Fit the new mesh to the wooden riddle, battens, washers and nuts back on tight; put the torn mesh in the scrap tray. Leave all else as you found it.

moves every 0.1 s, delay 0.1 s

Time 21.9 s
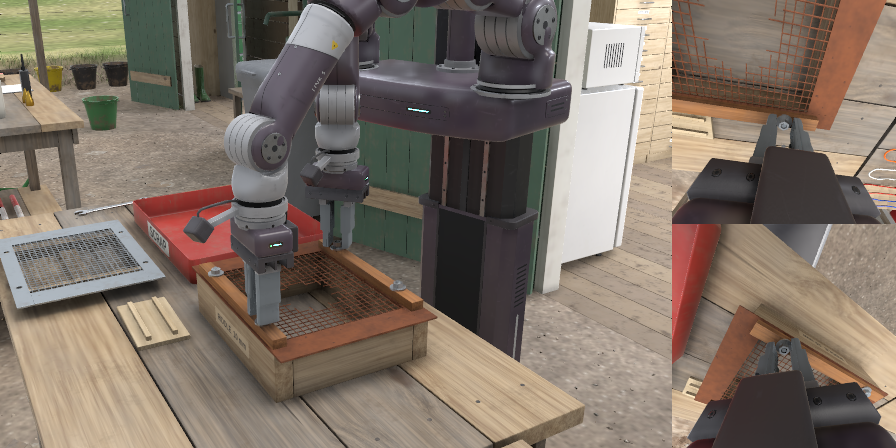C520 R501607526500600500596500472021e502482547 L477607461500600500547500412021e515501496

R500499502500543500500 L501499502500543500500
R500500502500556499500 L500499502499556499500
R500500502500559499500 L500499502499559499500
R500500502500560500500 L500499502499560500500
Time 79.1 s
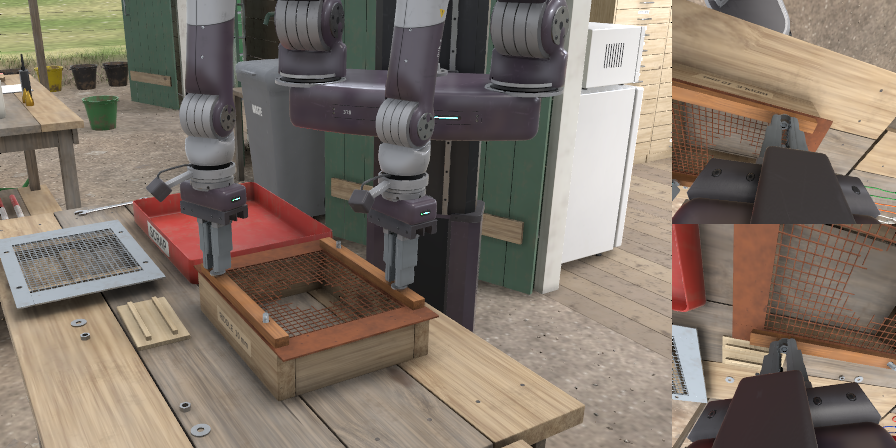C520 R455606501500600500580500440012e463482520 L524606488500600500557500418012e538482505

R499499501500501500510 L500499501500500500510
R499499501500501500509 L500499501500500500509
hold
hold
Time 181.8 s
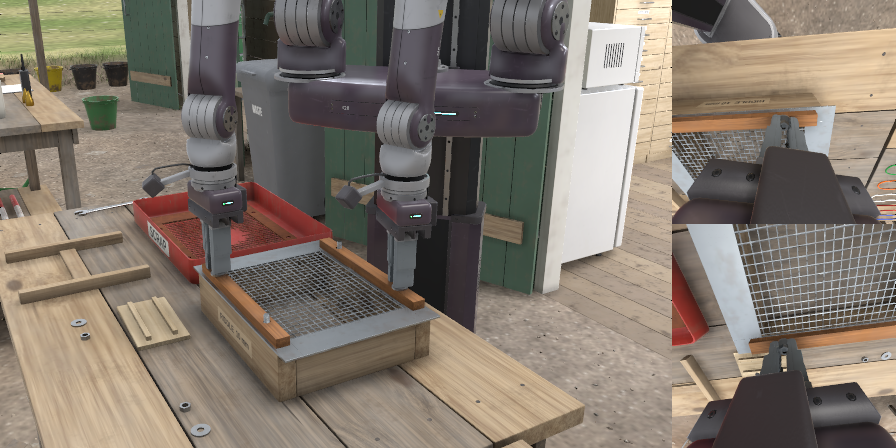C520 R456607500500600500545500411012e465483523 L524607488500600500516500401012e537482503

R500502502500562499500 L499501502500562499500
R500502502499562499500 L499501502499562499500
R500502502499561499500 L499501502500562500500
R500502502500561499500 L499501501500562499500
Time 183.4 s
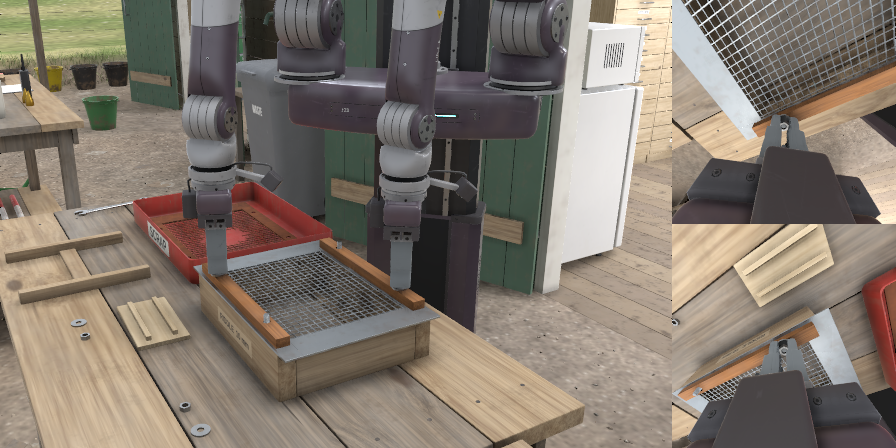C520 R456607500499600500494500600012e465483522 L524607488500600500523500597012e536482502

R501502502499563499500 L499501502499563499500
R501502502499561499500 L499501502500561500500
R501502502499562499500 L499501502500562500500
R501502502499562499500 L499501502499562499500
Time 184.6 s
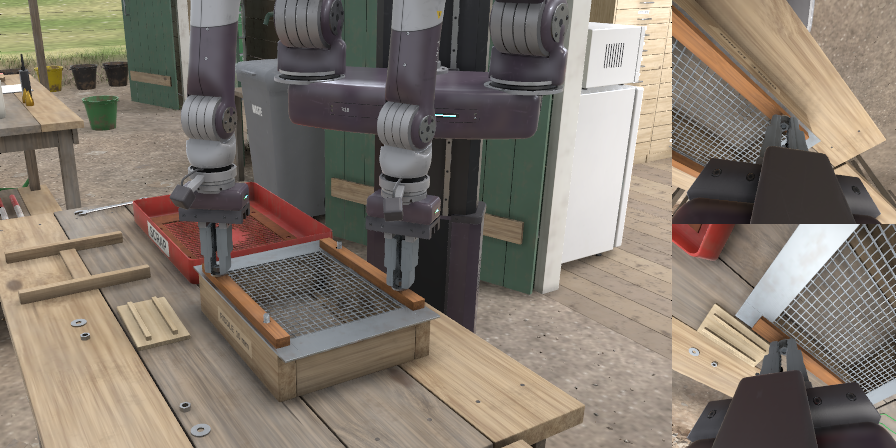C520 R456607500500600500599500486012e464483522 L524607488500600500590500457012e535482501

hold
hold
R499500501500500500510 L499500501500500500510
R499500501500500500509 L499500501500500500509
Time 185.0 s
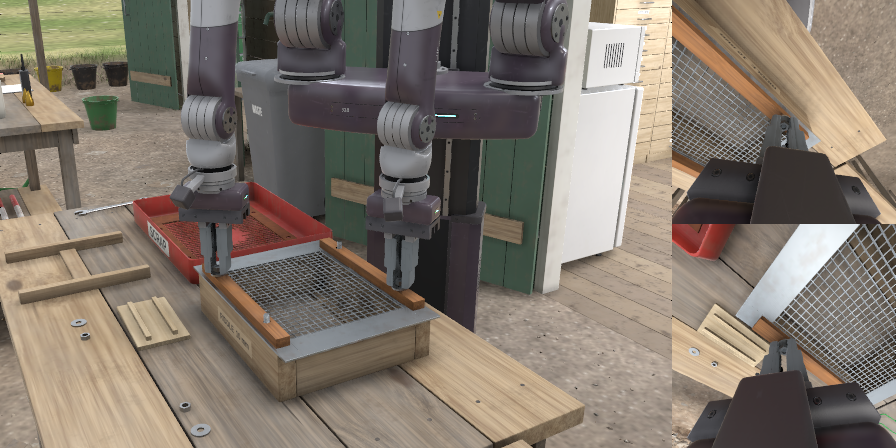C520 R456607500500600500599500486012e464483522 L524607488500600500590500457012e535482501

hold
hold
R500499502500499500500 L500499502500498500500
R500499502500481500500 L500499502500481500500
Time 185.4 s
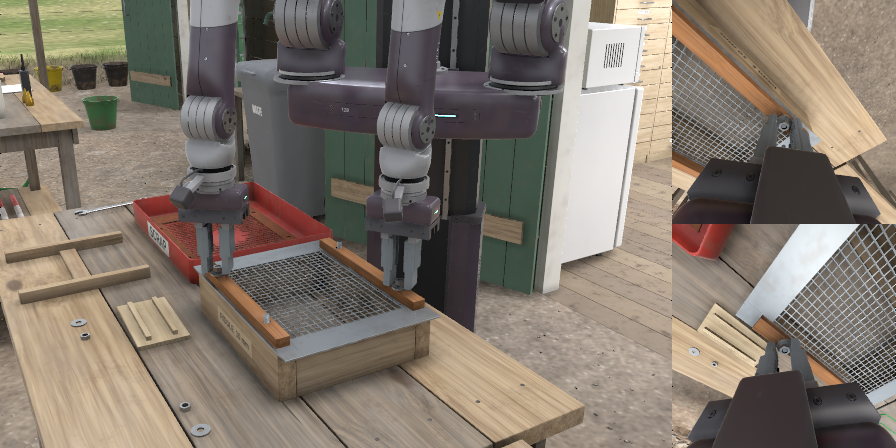C520 R456607500500600500599500487021e465483522 L524607488500600500591501458021e535482501

R500499502500458500500 L500498502500458500500
R500499502500444500500 L499498502500444500500
R500500502500440500500 L499499501500441500500
R500500501500439500500 L499500501500440500500
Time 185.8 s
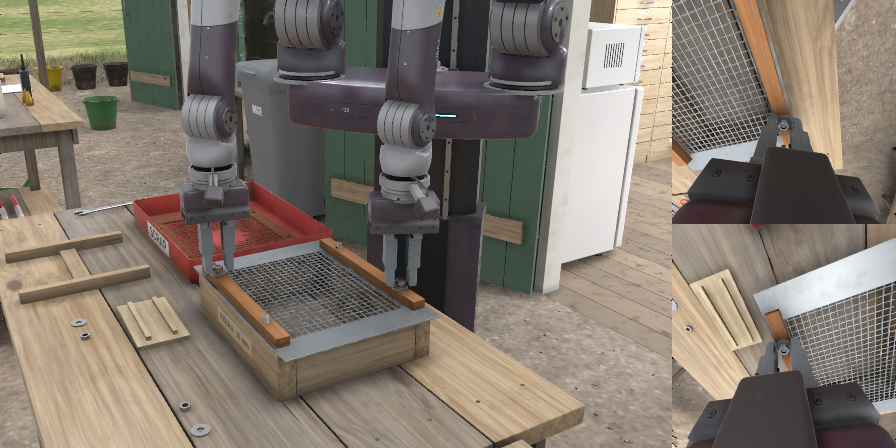C520 R456607500500600500589500545021e465483522 L524607488500600500599500517021e535481501

R499500501500439500500 L500500501500439500500
R499500501500440500500 L500500502500440501500
R499500502500441501500 L499499502500440501500
R500500502500440501500 L499499502501440500500
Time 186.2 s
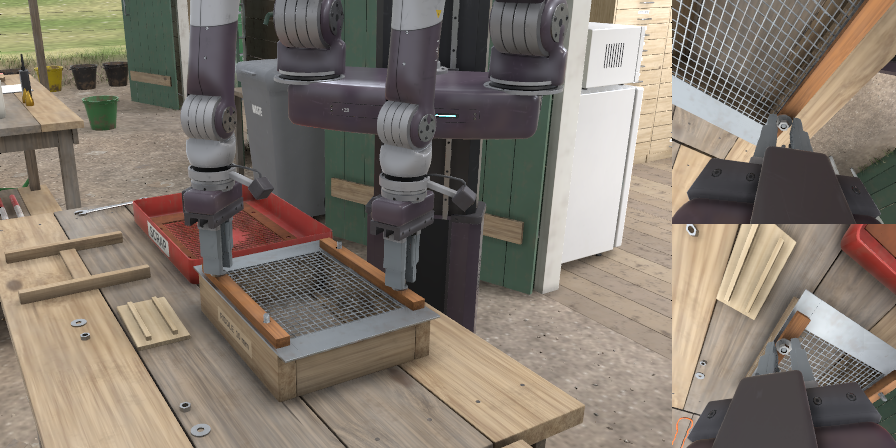C520 R456607500500600500522500598021e464483522 L524607488499600499550501586021e535481501

R500499501500440500500 L500500501501440500500
R499500501501440500500 L500500501500440500500
R499500501500441501500 L499500501500440501500
R499500501500440501500 L499500502500440501500
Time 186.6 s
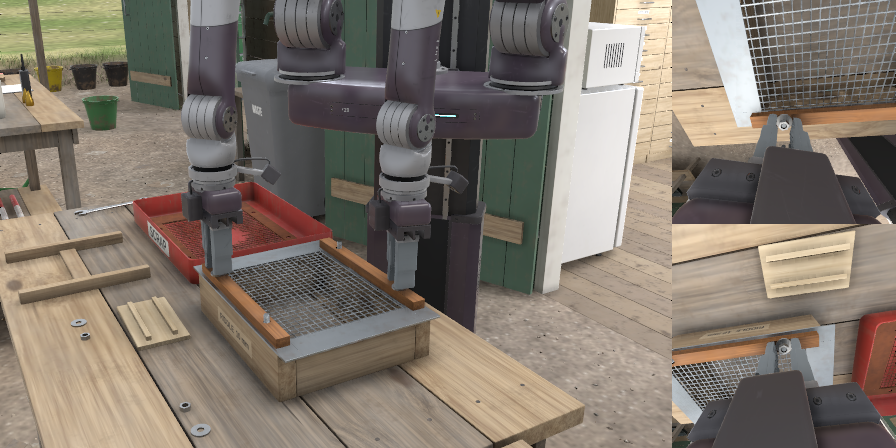C520 R456607500500600500439500580021e464483522 L524607488500600500466500594021e535481501

R499499501500440500500 L499500502500440500500
R499499501501440500500 L499499502501441500500
R499500501500440501500 L499499501500440501500
R500500501500439501500 L500500501500439501500
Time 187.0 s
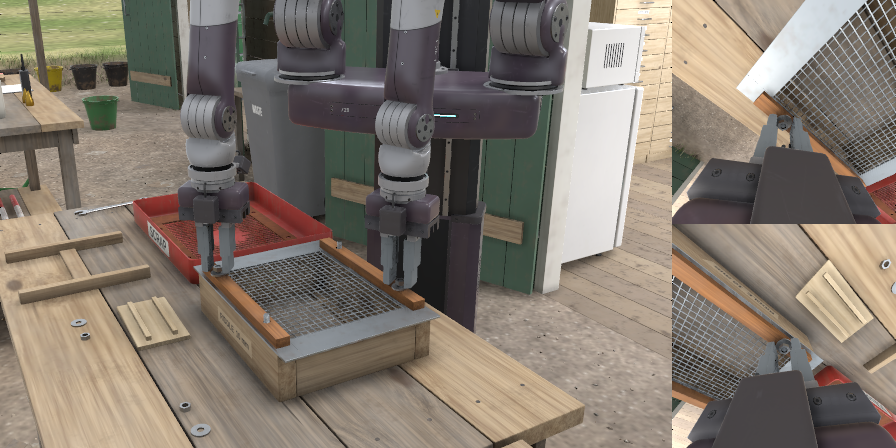C520 R456607500500600500400500505021e464483522 L524607488500600500406500535021e535481502

R500500502500439500500 L500500501500439500500
R499500502501440500500 L500499502501440500500
R499500502500440501500 L499499502500440501500
R499500501500440501500 L499500502500440501500
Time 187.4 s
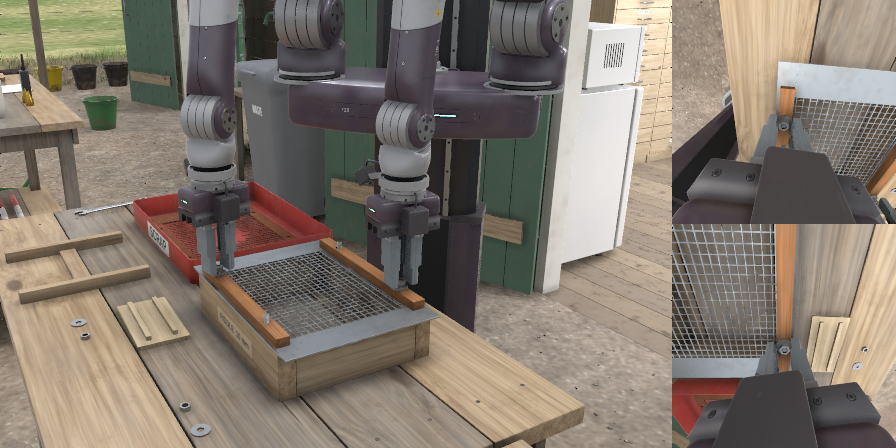C520 R456607500500600500441500419021e464483522 L524607488500600500420500441021e536481502

R500500501500441501500 L499500501500441501500
R499500501500440500500 L499499501500440500500
R499499501500441500479 L499499501500441500479
R499499502500460500500 L499499502500460500500
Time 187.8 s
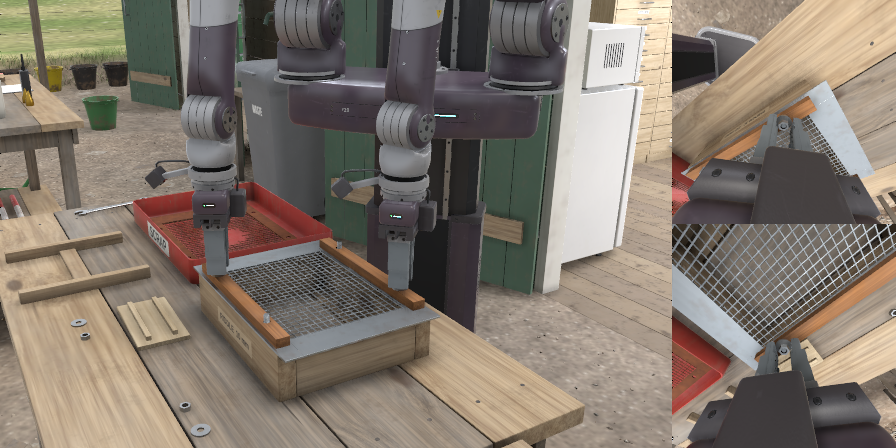C520 R456607500500600500512500401021e464483522 L524607488500600500482500402021e536481502

R500500502500482500500 L500500502500482500500
hold
R499500501500502500500 L500499502500502500500
R499500501500520500500 L500499502500520500500
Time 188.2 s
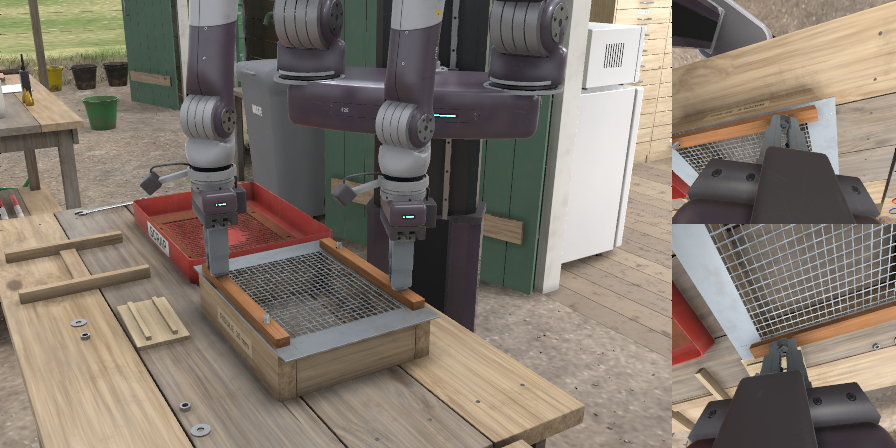C520 R456607500500600500537500407012e464483522 L524607488500600500508500400012e536481502

R499500501499543500500 L500500502500543500500
R499500501499557500500 L500500501499557499500
R499500501500559500500 L500500501499560499500
R499500501500560499500 L500500501500561499500
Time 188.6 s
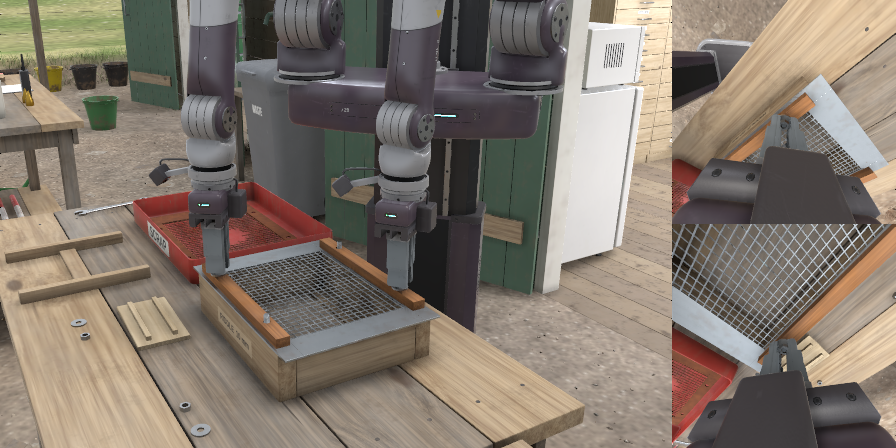C520 R456607500500600500466500406012e464483521 L524607488500600500440500420012e536481502

R500500501499560499500 L500500501500561499500
R499500501499561499500 L500500501499561499500
R499500501500560499500 L500500501499560499500
R499500501500561499500 L499500501500560499500
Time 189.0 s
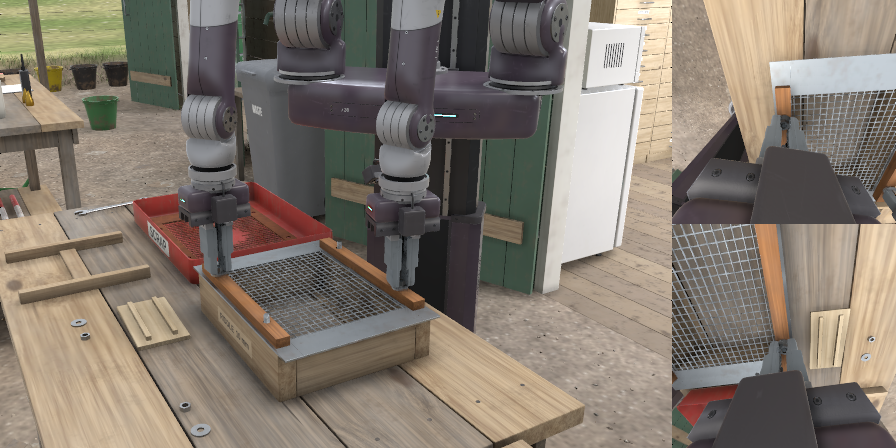C520 R456607500500600500406500466012e464483521 L524607488500600500400500495012e535481501

R499500501500560499500 L499500501500560499500
R499500501499561499500 L499500501499561499500
R499500501499560499500 L499500501499560500500
R499500501499559499500 L499500501499559500500
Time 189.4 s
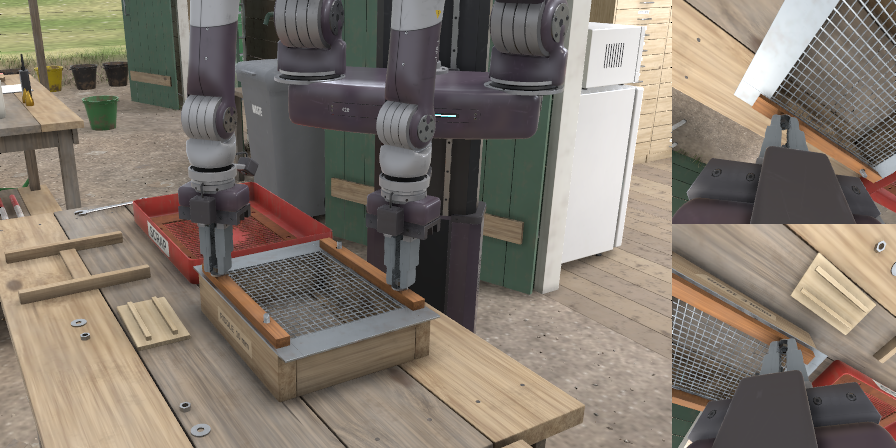C520 R456607500500600500414500550012e464483521 L525607488500600500432500574012e535481501

R500500501500560499500e502503502 L499500501499560499500e500501497
R499500501499560499500 L499500501499560499500
R499500501499560500500 L499500501499560499500
R499500501499560500500 L498500501499560499500
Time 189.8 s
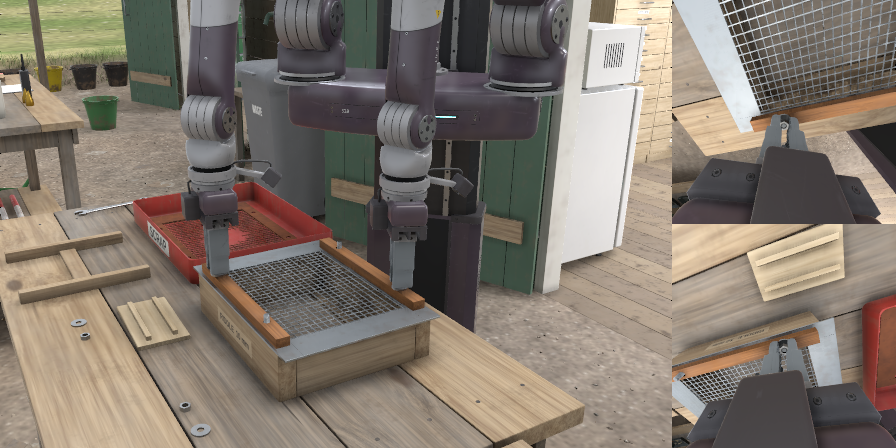C520 R456607500500600500472500596012e464483522 L525607488500600500502500600012e535481500

R499500501499560499500 L499500501499560499500
R499500501499559499500 L499500502500559500500
R499500501499560500500 L499500502500560500500
R499500501499560500500 L499500502499561500500
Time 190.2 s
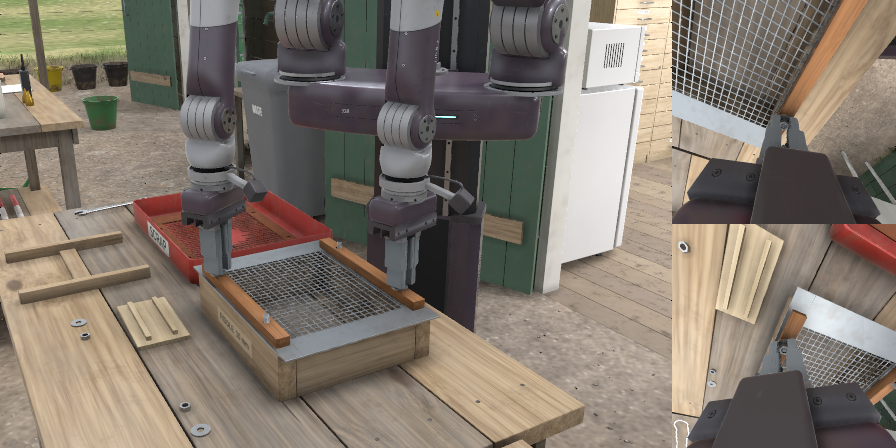C520 R456607500500600500564500577012e464483522 L525607488500600500584500554012e534481500

R499500501499560499500 L499500502499560499500
R499500502499560499500 L499500502499560499500
R499500502500559500500 L499500502500559500500
R499500502500541500500 L499500502500541500500
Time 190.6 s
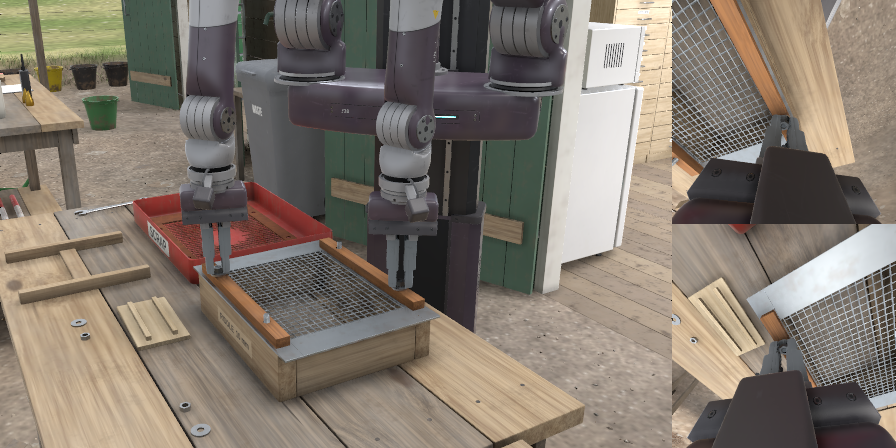C520 R456607500500600500599500511012e464483522 L524607488500600500598500481012e534481500

R500500501500517500500
L500500502500504500500
hold
Le504503505
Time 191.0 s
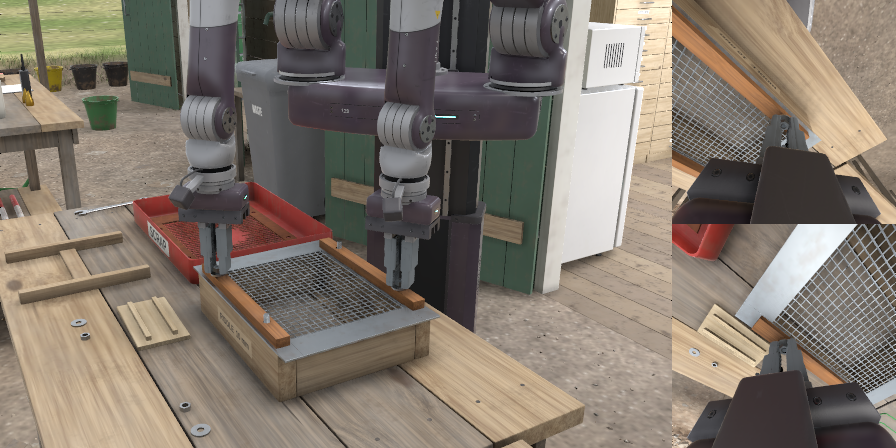C520 R456607500500600500599500485012e464483522 L524607488499600500590500457012e534481499

hold
hold
R499500502500500500510 L499500502500500500510
R499500502500500500509 L499500502500500500509
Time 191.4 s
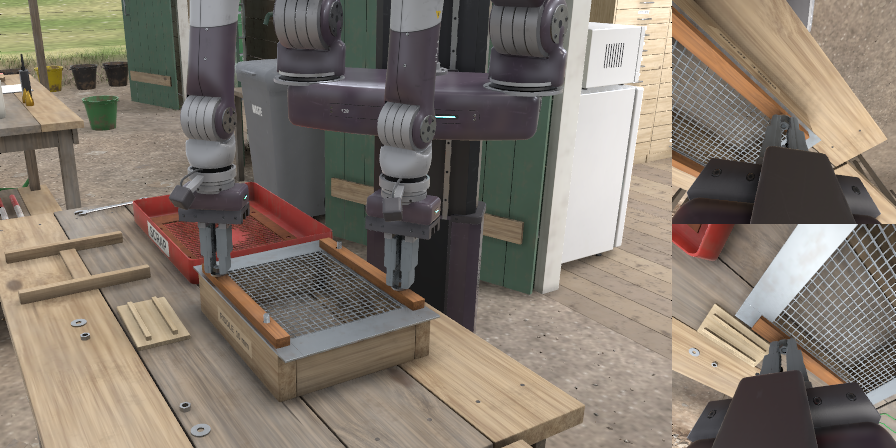C520 R456607500500600500599500486015e464483522 L524607488499600500590501457012e534481500

hold
L499499501
R500500501500498500500 L499499501500498500500
R500500501500480500500 L500499501500480500500
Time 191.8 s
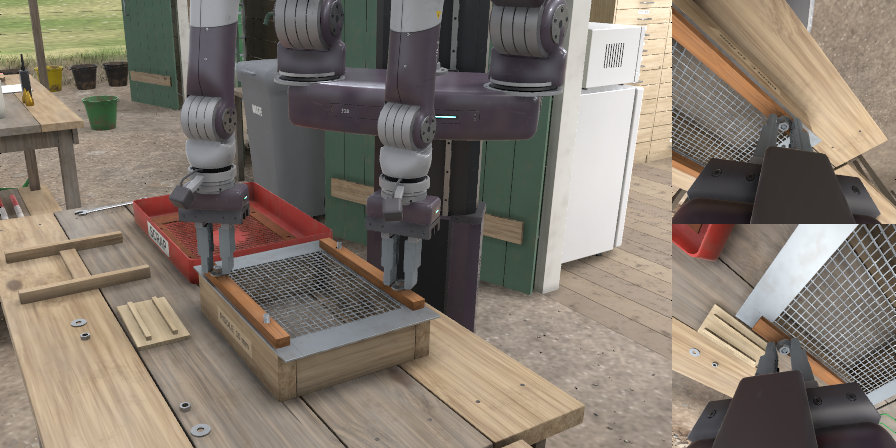C520 R456607500500600500599500486021e464483522 L524607488499600500591501458021e534481500

R500499501500457500500 L500499501500457500500
R499499501500443500500 L499499501500443500500
R499500501500440500500 L499500501500440500500
R499500502500441500500 L499500501500441500500
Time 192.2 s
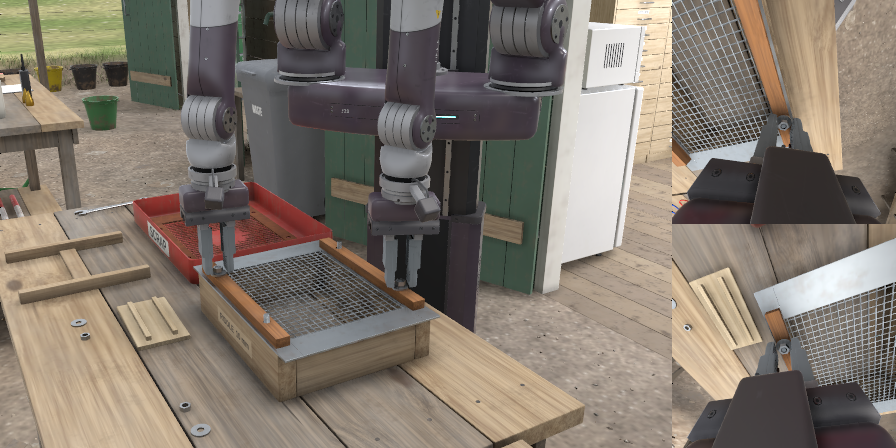C520 R456607500500600500589500546021e464483522 L524607488500600500599500517021e534481499

R499500502500440500500 L499499501500440500500
R499499501500439500500 L499499502500439500500
R500500501500440500500 L500500502500440501500
R500500501500439501500 L500500501500439501500
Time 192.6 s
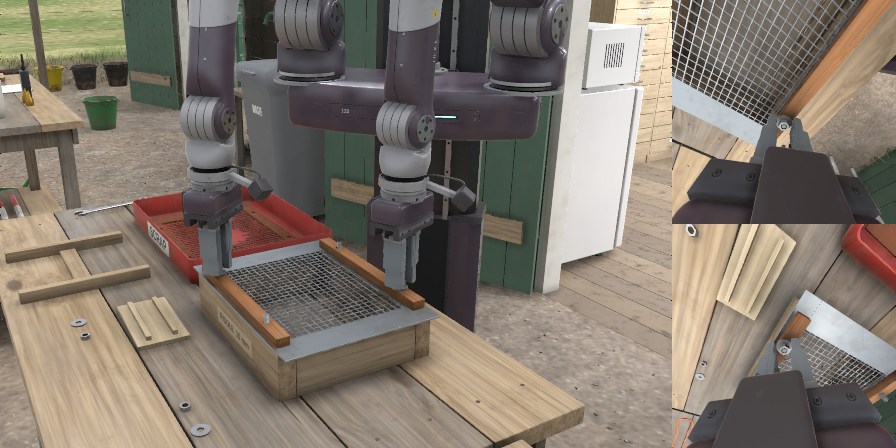C520 R456607500500600500522500598021e464483522 L524607488500600500550500587021e534481500

R500500502500441501500 L500499501501440500500
R499499502500440500500 L499499502501440500500
R499499502500440500500 L499500502500440500500
R499500501500439500500 L499500502500439500500
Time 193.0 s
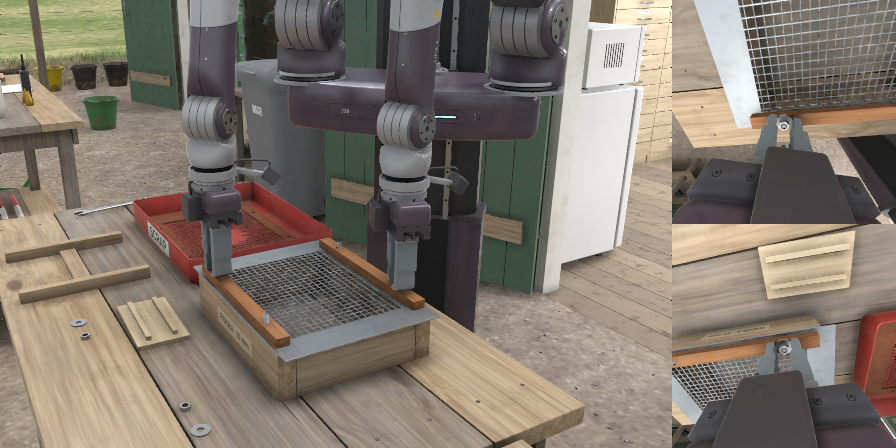C520 R456607500500600500431500573021e464483522 L524607488500600500456500590021e534481500

R499500501500440501500 L499499501500440501500
R499500501500440501500 L500499501500440501500
R500500502501440501500 L500500502500440500500
R500500502501440501500 L500500502501440500500
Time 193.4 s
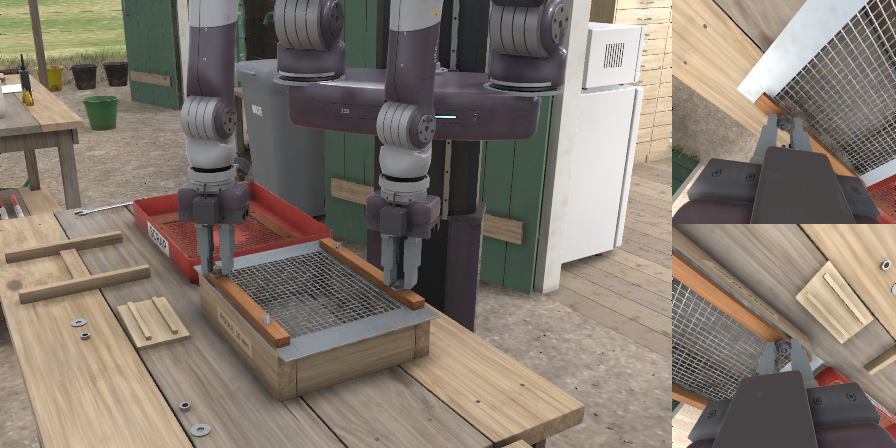C520 R456607500500600500400500505021e464483521 L524607488500600500406500534021e534481500

R499499501500441500500 L499500502500440501500
R499499501500440500500 L499500502500439501500
R499500501500439501500 L499499502500440500500
R500500501500440501500 L499499501500441500500
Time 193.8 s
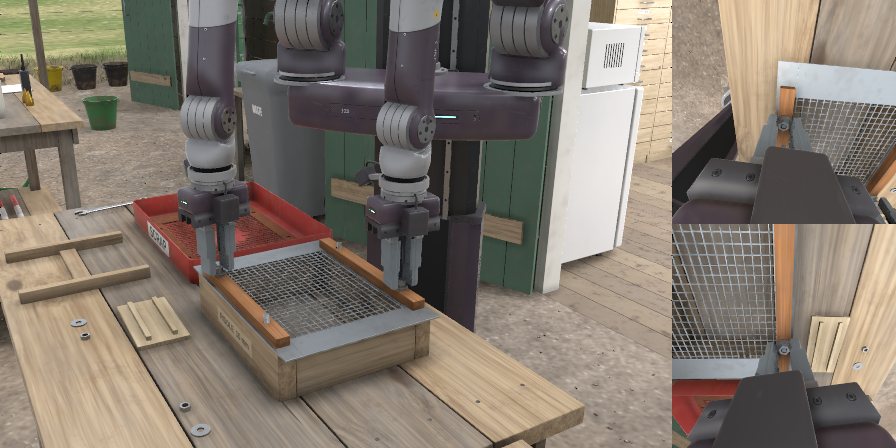C520 R456607500500600500432500427021e464483521 L524607488500600500414500450021e534481500

R500500501500440500500 L500499501500440501500
R499499502500440500500 L500500501500440501500
R499499502500441501479 L499500501500441500479
R499500502500460501500 L499499501500460500500
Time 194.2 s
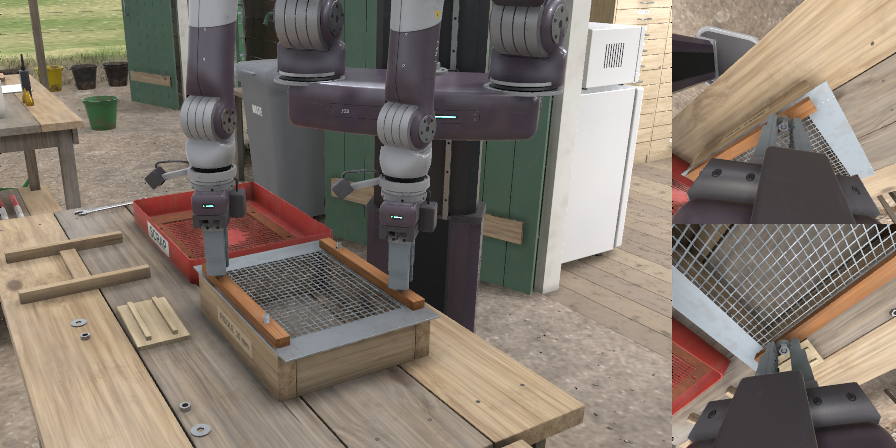C520 R456607500500600500522500403013e464483521 L524607488500600500492500400016e534481500

R500500501500483500500 L499499502500483500500
hold
R499500501500501500500 L499499502500501500500
R499500501500520500500 L499499502500520500500
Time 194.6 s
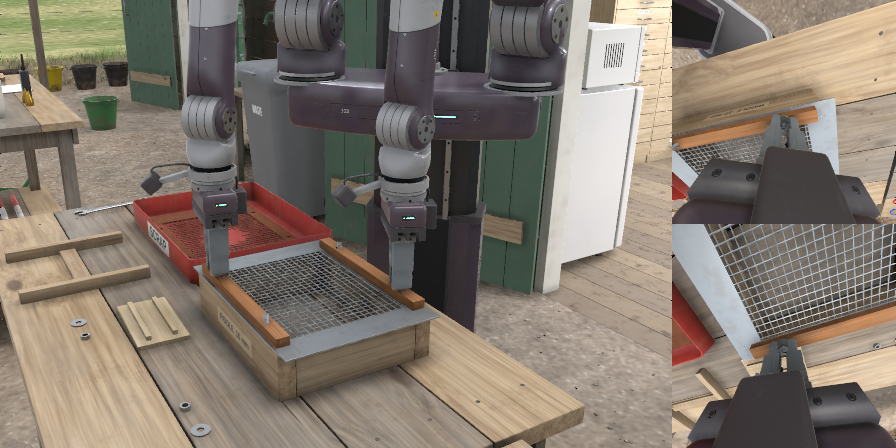C520 R456607500500600500537500407012e464483521 L524607488500600500508500400012e534481500

R499500501499543499500 L499499502499543500500
R499500501499556499500 L499499502499557499500
R499500501499559499500 L499499502500560499500
R499500501500561500500 L499499502500561499500
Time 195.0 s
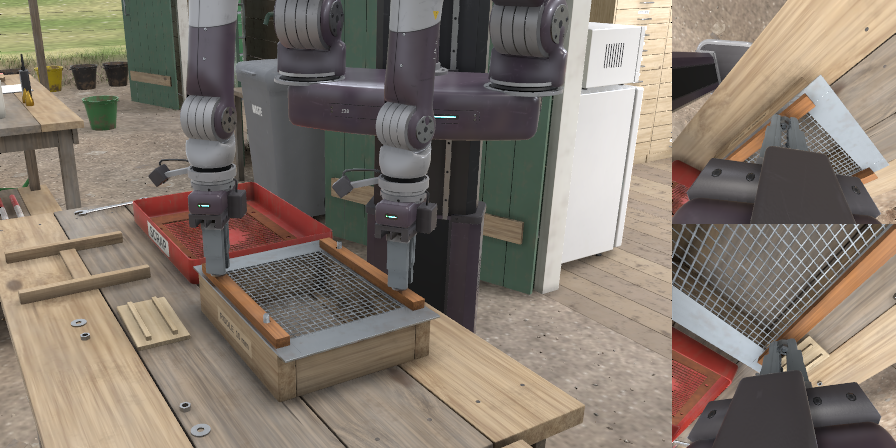C520 R456607500500600500466500406012e464483521 L524607488500600500439500421012e534481500

R499500501500560500500 L499499501500559500500
R500500501499560499500 L500499501500560499500
R500500501499560499500 L500499501499561499500
R499500502499561499500 L499499501499561500500
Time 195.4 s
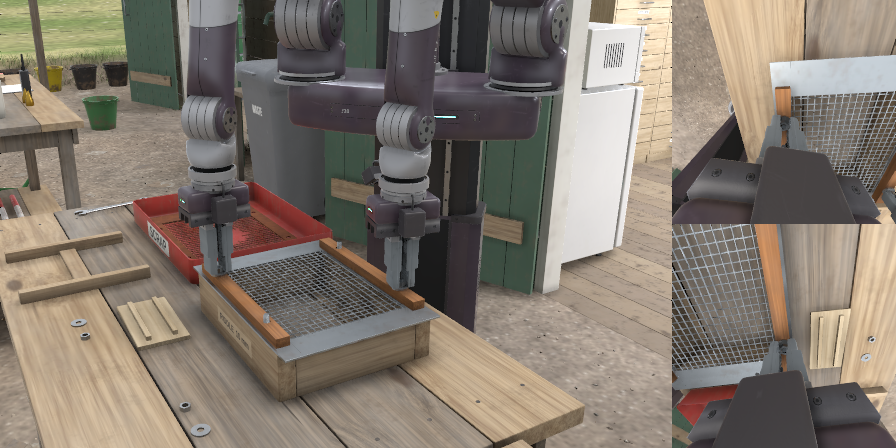C520 R456607500500600500406500465012e464483521 L524607488500600500400500495012e534481500

R499500502500561499500e500503500 L499499501500561500500
R500500502500560499500 L499499501499560499500
R500500501500560499500 L499499501499560499500
R500500501499560499500 L499499501499560499500
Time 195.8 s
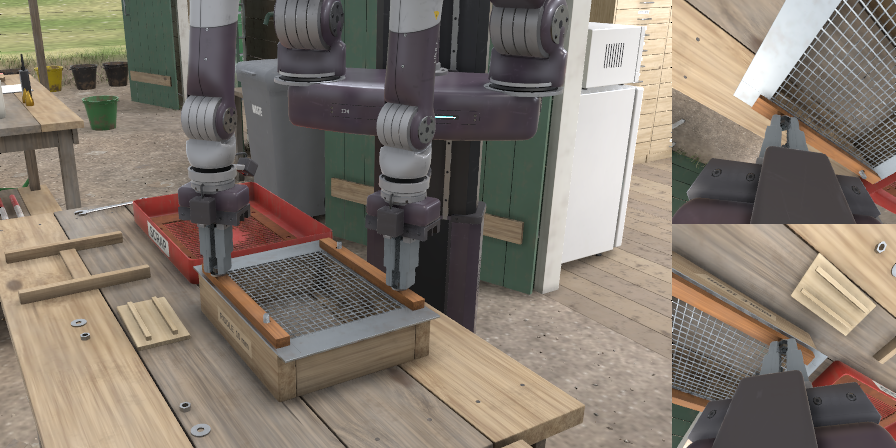C520 R456607500500600500409499541012e464483521 L524607488500600500425500566012e534481499

R500500501499559499500 L499499501499560500500
R500500501499559499500 L499499501499560500500
R500500501499560499500 L499499501499560499500
R500500501499560499500e501503501 L499499501499560499500
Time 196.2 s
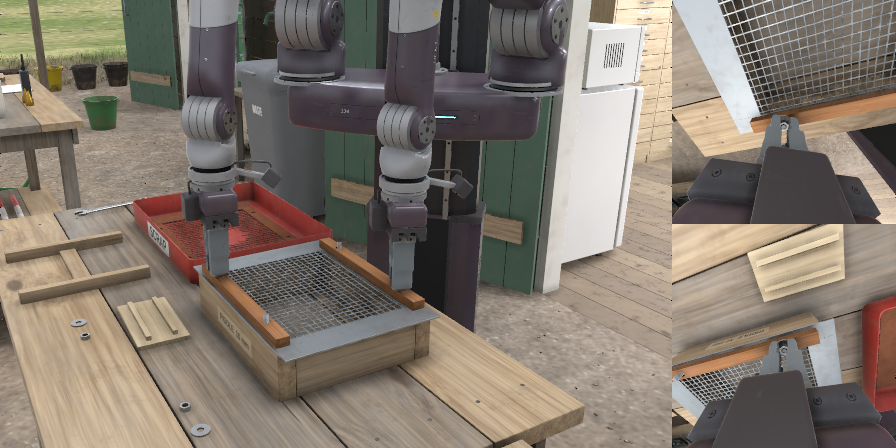C520 R456607500499600500483500598012e464483521 L524607488500600500513500599012e533481499

R500500501499560499500 L499499501499560500500
R500500501499560499500 L499499501500560500500
R500500501499561499500 L499499501500561499500
R500500501499560499500 L499499501499560500500
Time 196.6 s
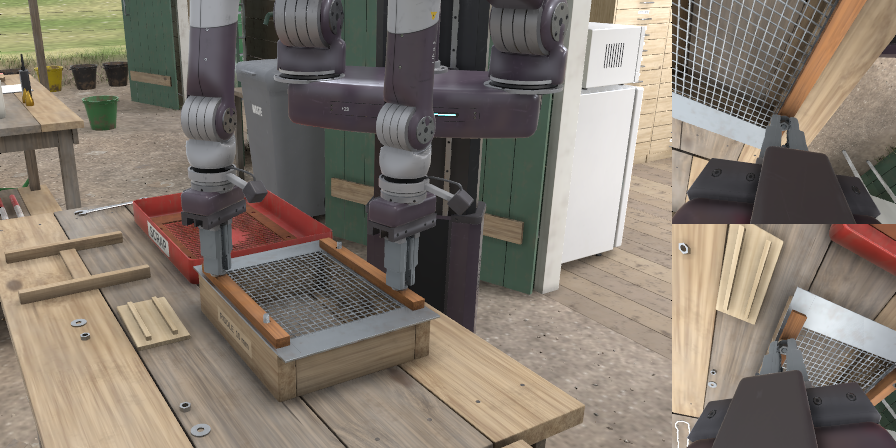C520 R456607500500600500555500583012e464483521 L524607488500600500577500563012e533481498

R500500501499560499500 L499499501499560500500
R500500501500560499500 L499499502500560500500
R500500501500558499500 L499499502500558500500
R500500501500540500500 L499499502500540500500
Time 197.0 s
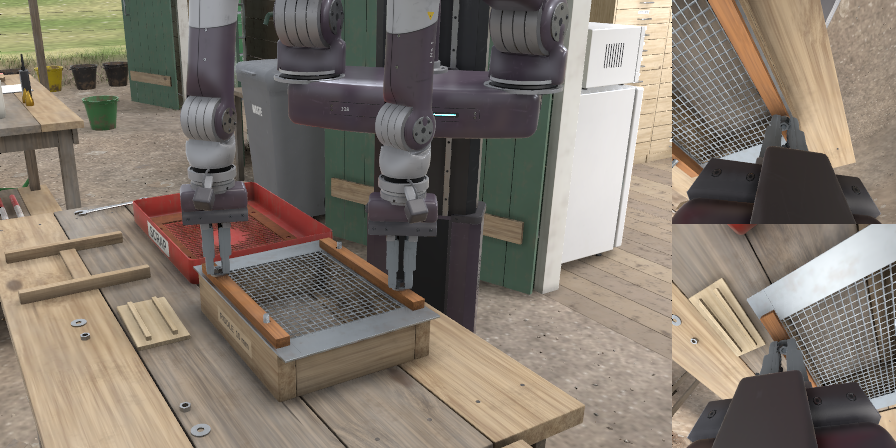C520 R456607500500600500600500501012e464483521 L524607488500600500596500471012e532481498

R500500501499517500500 L499499502500517500500
hold
hold
R500500501500500500510 L499499502500500500510
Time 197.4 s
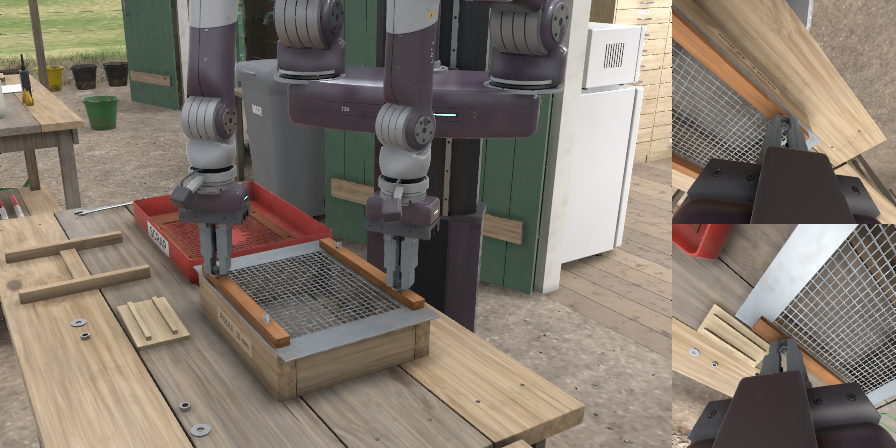C520 R456607500500600500599500486012e464483521 L524607488500600500590500457012e532481498

R500500501500500500509 L499499502500500500509
R499500501500498499500 L500500502500498500500
R499500502500480500500 L500500502500480500500
R499500502500457500500 L500500502500457501500
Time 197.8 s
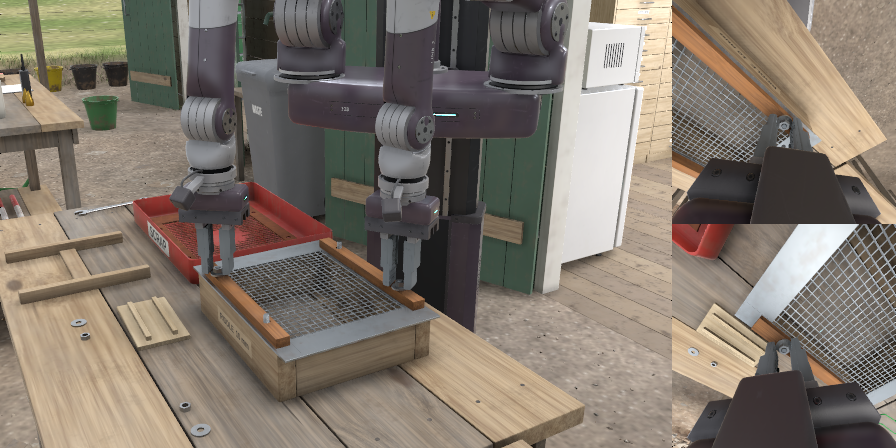C520 R456607500500600500599500489021e464483521 L524607488500600500592500460021e532481498

R500500502500443500500 L500500502500443501500
R500500501500440500500 L500500501500440500500
R500499501500440500500 L500499501501440500500
R499499501500440501500 L500499501501440500500
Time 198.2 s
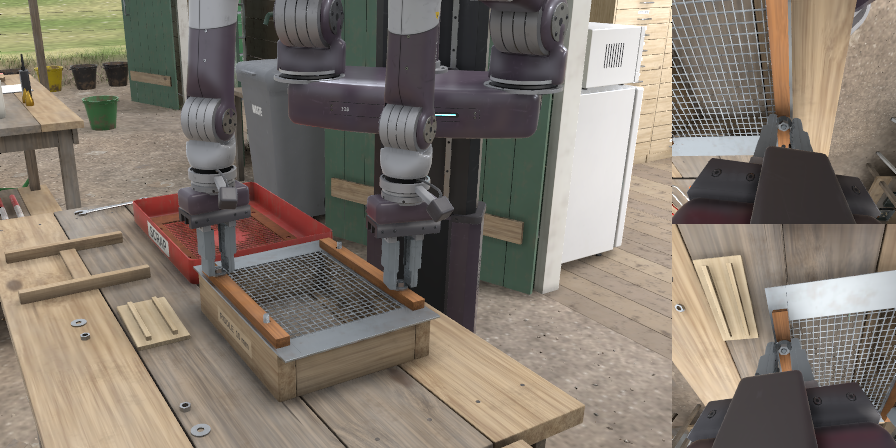C520 R456608500500600500570500572021e464483521 L524607488499600500588501548021e532481497

R499500501500440501500 L499499502500440500500
R499500501500439500500 L499500502500440499500
R499499501500440500500 L500500502501441499500
R499499501500440500500 L500499501501440499500
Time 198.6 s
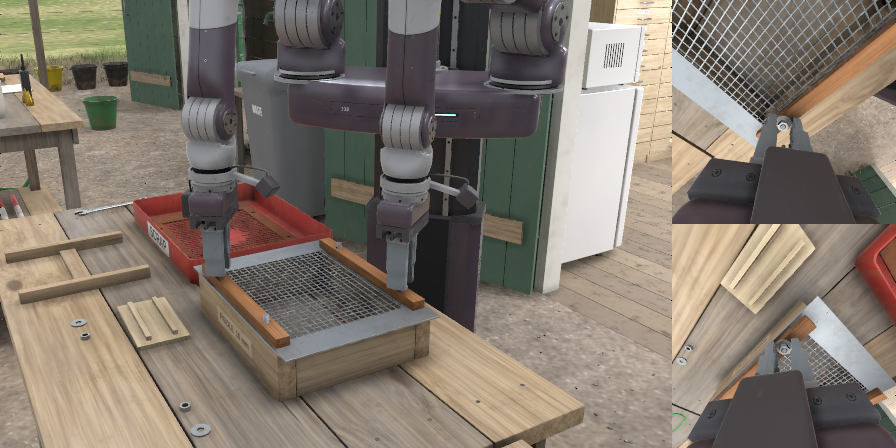C520 R456608500500600500501500600021e464483520 L524607488499600500530500595021e532481497

R500500502500440501500 L500500501500440499500
R500500502500439501500 L499500501500440499500
R499500502501440500500 L499499502500440499500
R499500501501439500500e500503500 L499499501501439499500e499501500
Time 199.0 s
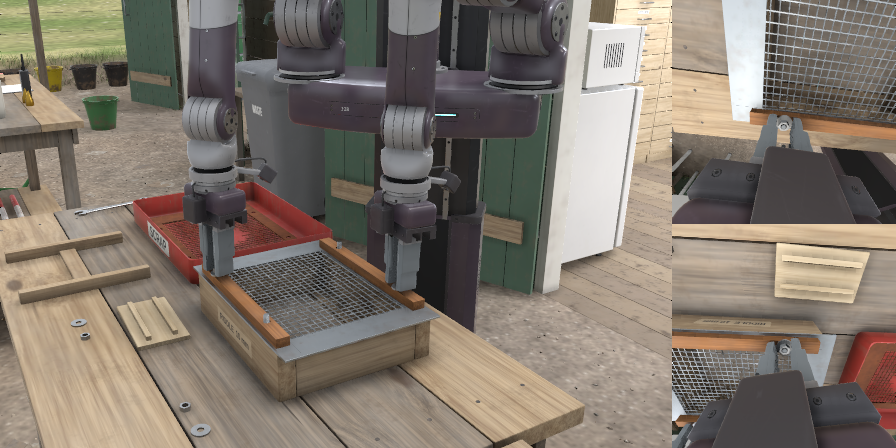C520 R456608500500600500424500565021e464483520 L524607488499600500447499585021e532481497

R499500501500439500500 L499500501501440499500
R500500502500440501500 L501499502501436499500
R500498501500440501500 L499498500500436500500
R500500501500441501500 L499499500500440500500
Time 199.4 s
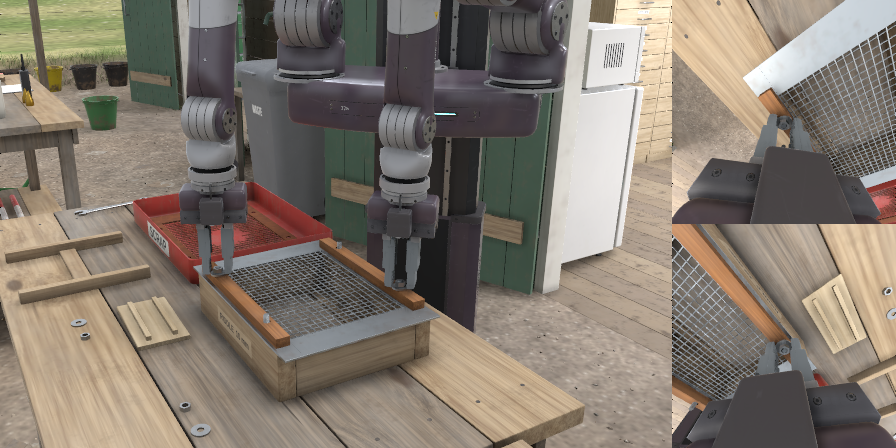C520 R456607500500600500402500483021e464483521 L524607488499600500401499513021e532481497

R499500501500440500500 L499499501500440499500
R499500501500440500500 L499499501500440499500
R499500502500440501500 L499499501500440499500
R499499502500440501500 L499499501500440499500
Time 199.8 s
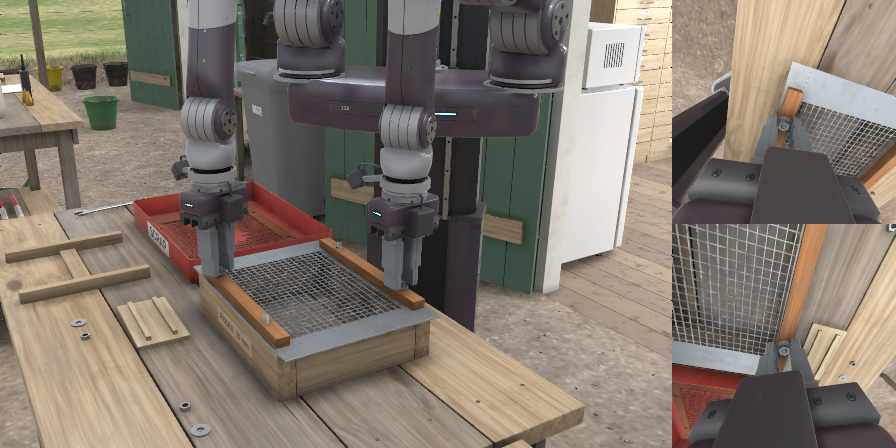C520 R456608500500600500459500409021e464483520 L524607488499600500434500425021e532481497

R499499501500440500500 L499500501500441499500
R500500502500442500479 L499500501500442499479
R499500502500459501500 L499499501500459499500
R499500501500482500500 L500499502500482499500
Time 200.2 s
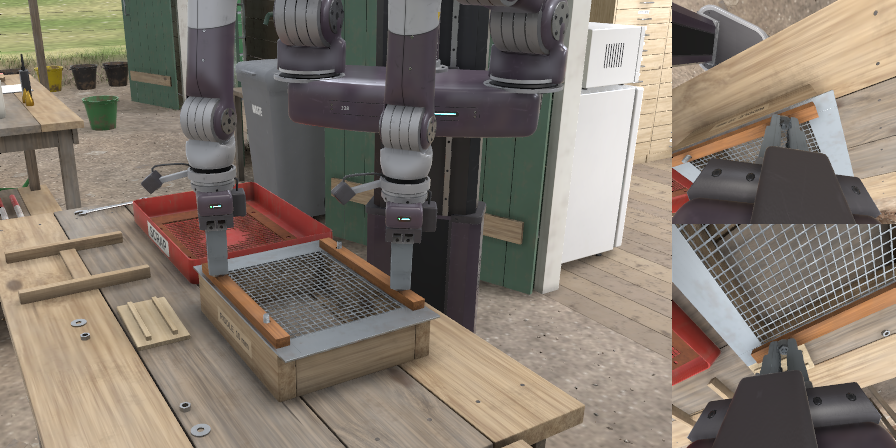C520 R456608500500600500530500405013e463483520 L524607488499600501500501400013e532481497

hold
R499500501500502500500 L500499502499502499500
R499500501500520500500 L500499502499520499500
R499500501500543500500 L500499502499543499500
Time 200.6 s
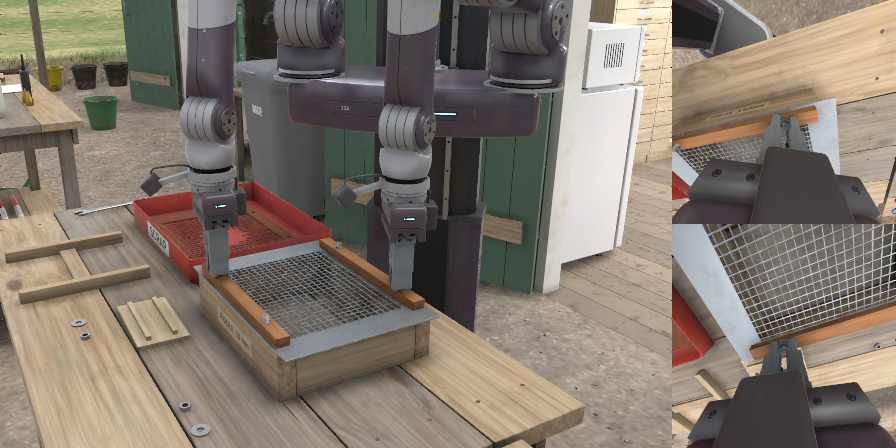C520 R456608500500600500534500406012e463483520 L524607488499600500504500400012e532481497

R499500501499556500500 L500499502499556499500
R499500501499559500500 L500499502499559499500
R499500501499560500500 L500499502500560499500
R499500501500560499500 L500499502500560499500
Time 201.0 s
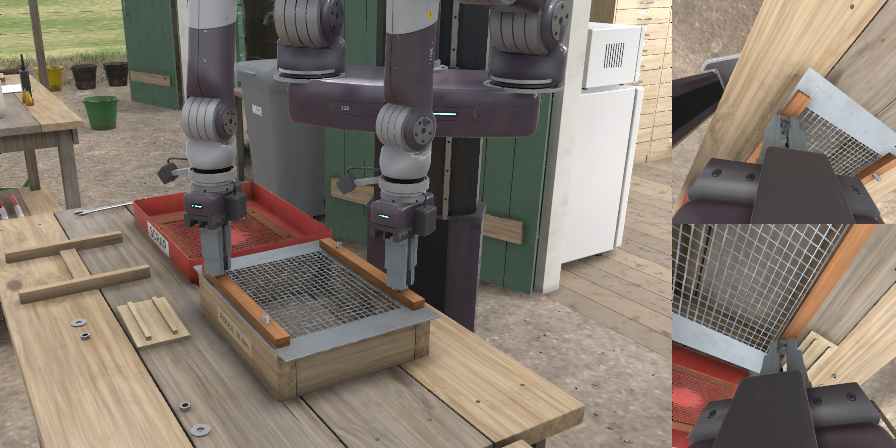C520 R456608500500600500456500410012e463483520 L524607488500600499431500428012e532481497

R499500501499560499500e501503502 L500499501500559499500e500501500
R499500502499561499500 L500499501500560499500
R499500502499560500500 L499499501500559499500
R500500502500561499500 L499499501500560499500
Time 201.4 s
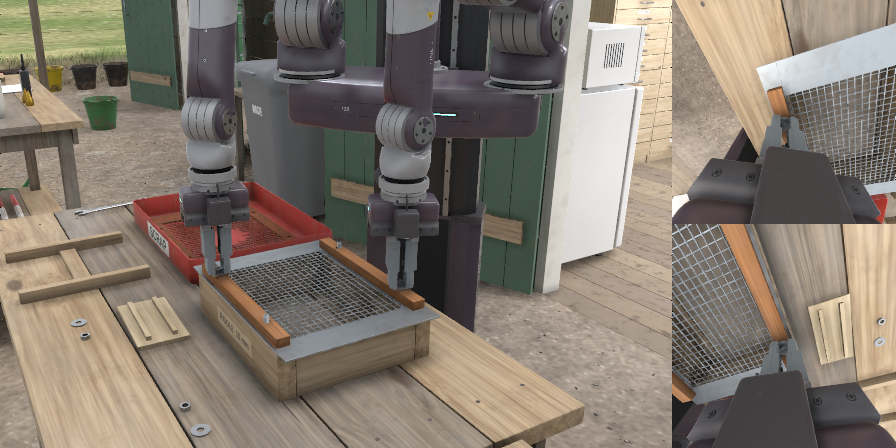C520 R456608500500600500403500476012e464483521 L524608488500600500400500506012e532481497

R500500502500560499500 L499499501500560499500
R500500502500561499500 L499499501500561500500
R500500502500560499500 L499499501500560500500
R500500502499560499500 L499499501500560500500
